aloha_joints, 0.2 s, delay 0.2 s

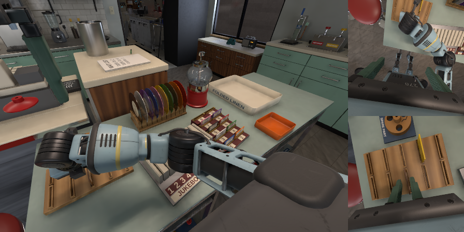R joints 85 -3 -71 73 39 -91 67, 565 66 86, 40 0 -92, -1 -100 0, 22. L joints 138 16 -69 92 -59 115 -92, 362 48 466, 0 0 -100, 0 -100 0, 110. Torso joints 464. Base. Head -32 38. Camera 149 -46 555, 67 -42 -62, -53 -85 0
[2.406, 0.285, -1.211, 1.599, -1.024, 2.006, -1.614, 1.00, 1.485, -0.044, -1.247, 1.278, 0.682, -1.597, 1.173, 0.20, 0.464, 0.000, 0.000, 0.000, -0.560, 0.667]

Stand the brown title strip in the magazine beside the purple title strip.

[2.406, 0.286, -1.212, 1.599, -1.024, 2.007, -1.614, 1.00, 1.465, -0.044, -1.257, 1.261, 0.667, -1.567, 1.165, 0.20, 0.464, 0.000, 0.000, 0.000, -0.559, 0.667]
